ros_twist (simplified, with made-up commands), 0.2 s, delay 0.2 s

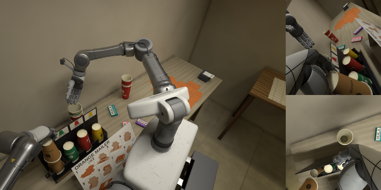R 613 -93 458, -23 82 -52, 37 -42 -82, 104, tips 9 -10 133, 25 111 135, 6 112 136, -11 113 132. L 554 119 365, 18 -4 -98, -7 100 -5, 48, tips 13 -19 134, 26 -83 135, 7 -83 135, -11 -46 62. Base. Camera 17 325 1164, 28 -67 -69, -87 -48 12

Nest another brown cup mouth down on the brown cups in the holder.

right_twist: {linear: {x: -0.001, y: 0.005, z: 0.001}, angular: {x: -0.85, y: -0.18, z: 0.09}}
right_gripper: {position: 0.104}
right_thumb: {thumb_x: 0.000, thumb_y: 0.000, thumb_z: 0.000}
right_index: {index_x: 0.000, index_y: 0.000, index_z: 0.000}
right_middle: {middle_x: 0.000, middle_y: 0.000, middle_z: 0.000}
right_ring: {ring_x: 0.000, ring_y: 0.000, ring_z: 0.000}
left_twist: {linear: {x: 0.014, y: 0.000, z: -0.063}, angular: {x: 0.00, y: 0.00, z: 0.00}}
left_gripper: {position: 0.033}
left_thumb: {thumb_x: 0.000, thumb_y: 0.000, thumb_z: 0.000}
left_index: {index_x: 0.000, index_y: 0.000, index_z: 0.000}
left_middle: {middle_x: 0.000, middle_y: 0.000, middle_z: 0.000}
left_ring: {ring_x: 0.000, ring_y: 0.000, ring_z: 0.000}
cmd_vel: {linear: {x: 0.000, y: 0.000}, angular: {z: 0.00}}
